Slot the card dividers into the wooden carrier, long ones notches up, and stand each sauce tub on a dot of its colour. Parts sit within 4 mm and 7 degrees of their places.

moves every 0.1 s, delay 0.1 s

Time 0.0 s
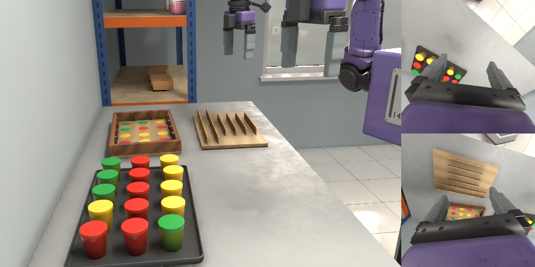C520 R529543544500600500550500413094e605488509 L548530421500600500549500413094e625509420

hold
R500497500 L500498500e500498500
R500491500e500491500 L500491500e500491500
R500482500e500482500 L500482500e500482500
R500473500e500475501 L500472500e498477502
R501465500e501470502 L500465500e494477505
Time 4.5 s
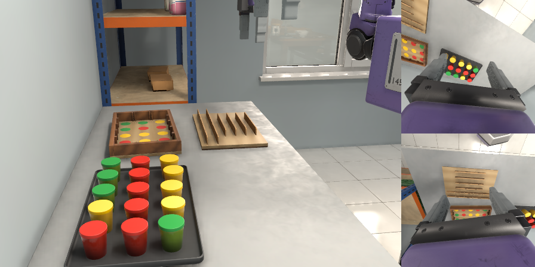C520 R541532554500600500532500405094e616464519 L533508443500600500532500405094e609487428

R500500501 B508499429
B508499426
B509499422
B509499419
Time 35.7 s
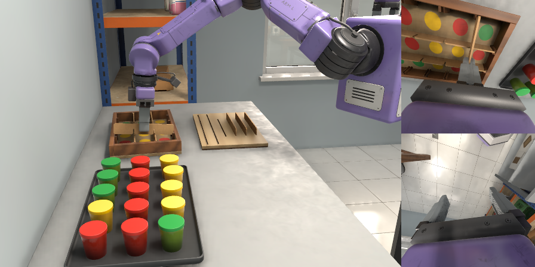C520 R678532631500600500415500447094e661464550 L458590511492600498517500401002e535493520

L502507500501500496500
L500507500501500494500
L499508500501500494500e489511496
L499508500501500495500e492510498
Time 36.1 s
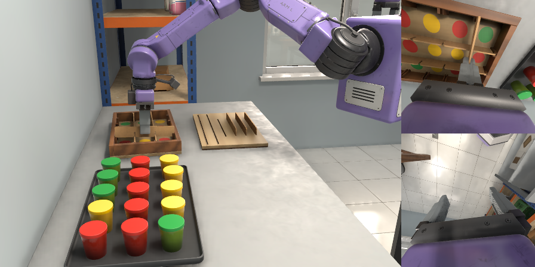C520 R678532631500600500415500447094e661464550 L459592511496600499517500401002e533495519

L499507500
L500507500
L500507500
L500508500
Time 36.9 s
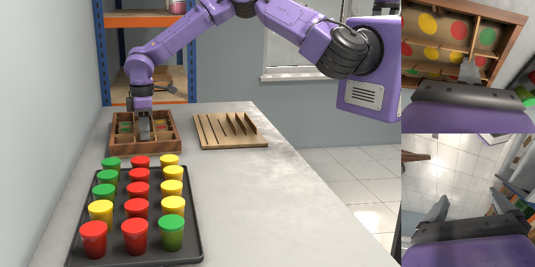C520 R678532631500600500415500447094e661464550 L459597511500600500517500401003e530499518

hold
hold
hold
hold
L500488500
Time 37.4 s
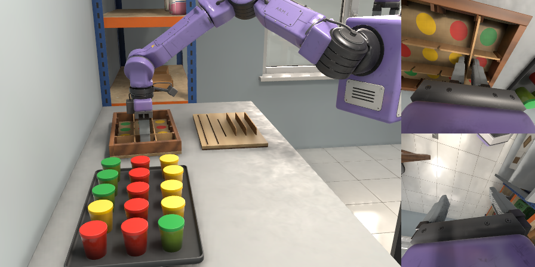C520 R679532631500600500415500447094e661464550 L459598511500600500517500401020e530500518

L500476500
L501465501
L503462501500501500500
L508467504500506500500
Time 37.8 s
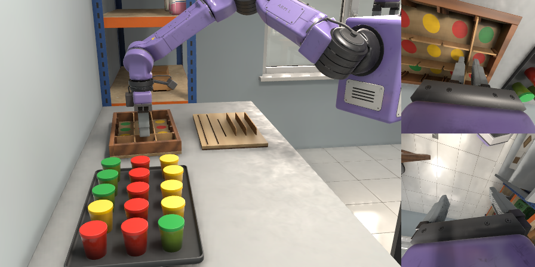C520 R678532631500600500415500447094e661464550 L459592511500600500517500401020e531497518

L512475507500511500500
L519483510500517500500e519483505
L524488514500521500500e522483508
L531491517500523500500e526482509
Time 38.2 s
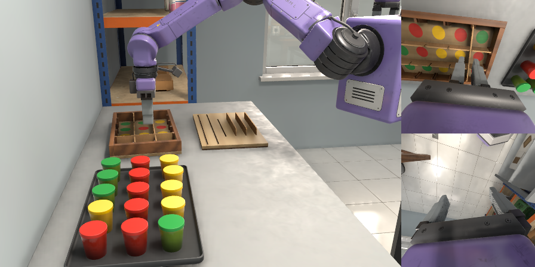C520 R678532631500600500415500447094e661464550 L463584513500600500505500400020e536490518

L536494520500524500500e529482509
L538496521500524499500
L538498521500524499500
L537499519500524499500
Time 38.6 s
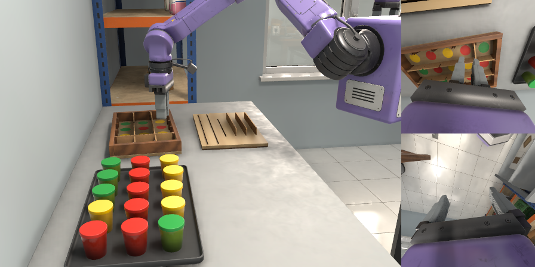C520 R679532631500600500415500447094e661464550 L473582519499600500480500402020e545485521

L536500519500524500500
L535500519500525500500
L535500519500525500500
L535500519500525499500e525490504
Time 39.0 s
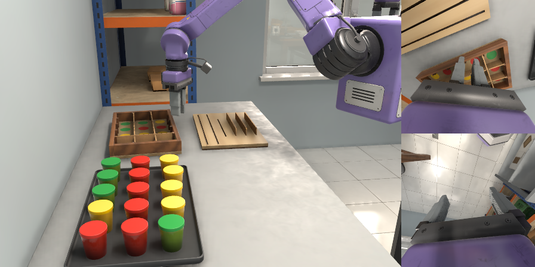C520 R678532631500600500415500447094e661464550 L483582525499600500458500409020e553480522

L535500519500525499500e525490504
L535500519500524499500e525491503
L535500519500524500500
L535500519500524500500
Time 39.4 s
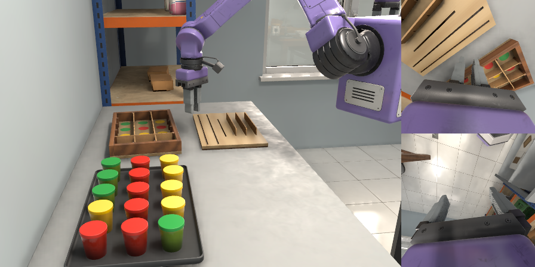C520 R678532631500600500415500447094e661464550 L495582531500600500433500425020e561477523

L535499519500525500500
L535499519500524500500
L536500519500524500500
L538500521500524500500
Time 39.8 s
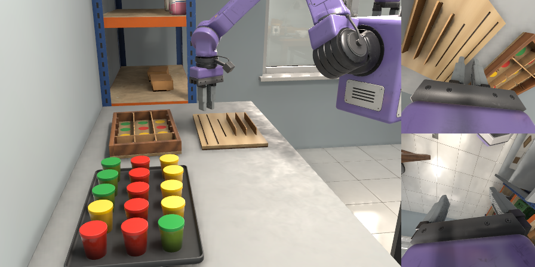C520 R679532631500600500415500447094e661464550 L506582537499600500416500445020e568474522

L542501523500524499500e519491491
L541502522500524499500e516491490
L537504520500524499500e509491488
L529505516500523500500e501492488
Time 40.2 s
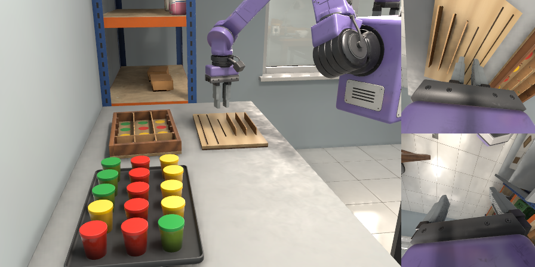C520 R679532631500600500415500447094e661464550 L518582544500600500405500468020e575471520

L521507512500521500500e495495491
L513509507500515500500
L506511504
L503509502
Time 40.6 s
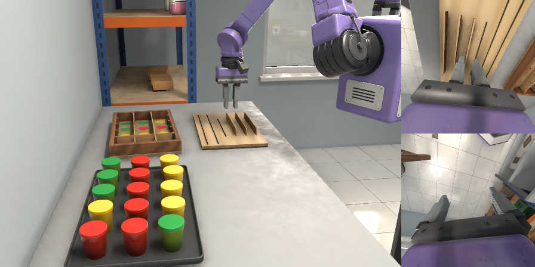C520 R679532631500600500415500447094e661464550 L525584547499600500401499489020e575469517

hold
L500502500
hold
hold
L500511499
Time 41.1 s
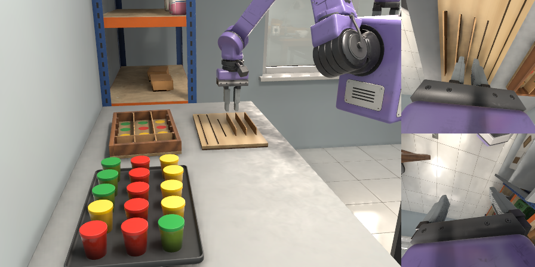C520 R679532631500600500415500447094e661464550 L525586548500600500400500490020e574470518

L500522500500499499500
L500532500
L500534500
L500529500
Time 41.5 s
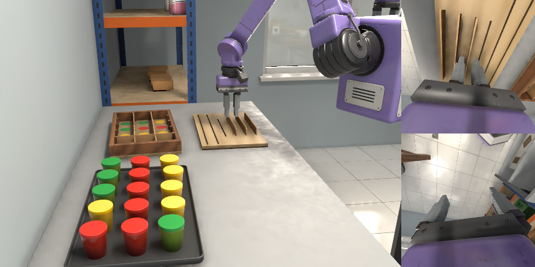C520 R679532631500600500415500447094e661464550 L525593548500600500401500490020e570472520

L501521499
L501512500
hold
L500502500
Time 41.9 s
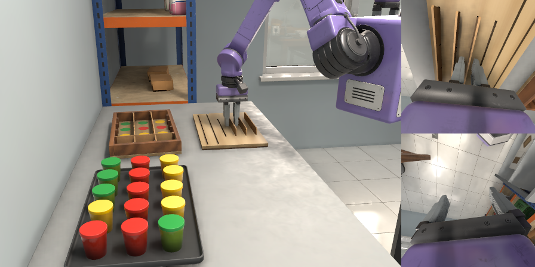C520 R678532631500600500415500447094e661464550 L525599548501600500401501490020e566475523

L500501500500500500480
hold
hold
hold
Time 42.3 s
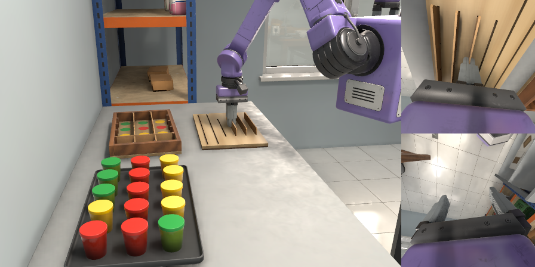C520 R679532631500600500415500447094e661464550 L525600548500600500401500490002e565475523

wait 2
L500488500
L500475500
L499463500e522485486
L499460499
L495465500500496500500
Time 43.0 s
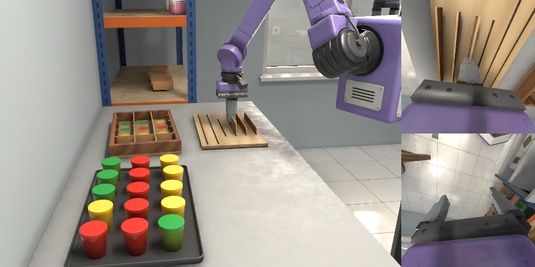C520 R678532631500600500415500447094e661464550 L525596548500600500401500490002e568473520

L489474501500491500500
L481482502500484500500
L474488503500479500500
L466492503500477500500
